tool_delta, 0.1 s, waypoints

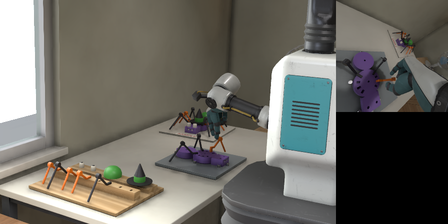R 187 560 1928, 9 100 2, -23 0 97, 12, tips 15 28 124, 15 67 125, 6 43 73, -10 40 66, -21 39 59. Base. Camera 663, 1 24 97, 100 -3 0

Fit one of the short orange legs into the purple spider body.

R507498499495489465499t500500500i500500500m501500499r500500499l500500500 B500500500
